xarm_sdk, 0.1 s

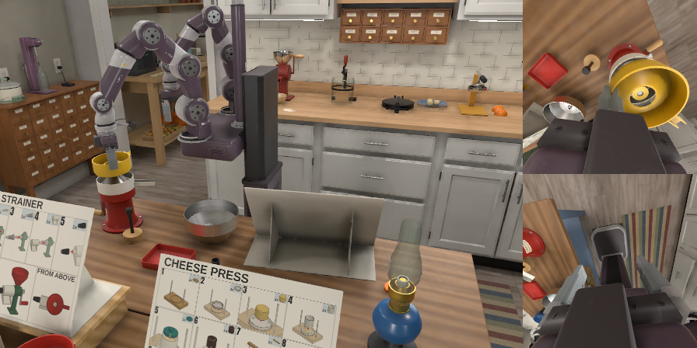R 282 -36 1102, 0 0 -100, 0 -100 0, 94. L 259 429 1049, -2 0 -100, 70 -72 -1, 3. Base. Camera -669 1498 1588, 30 -86 -40, -95 -33 -1
right.set_servo_cartesian([282.4, -36.4, 1102.4, -180.0, 0.1, 0.0])
right.set_gripper_position(850)
left.set_servo_cartesian([259.5, 429.3, 1049.0, -179.4, 0.7, 44.1])
left.set_gripper_position(25)
base.move(0.0, 0.0, 0.0)

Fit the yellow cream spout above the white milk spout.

left.set_servo_cartesian([259.5, 429.3, 1040.9, -179.5, 0.5, 43.9])
left.set_gripper_position(0)
base.move(0.1, 0.1, 0.0)
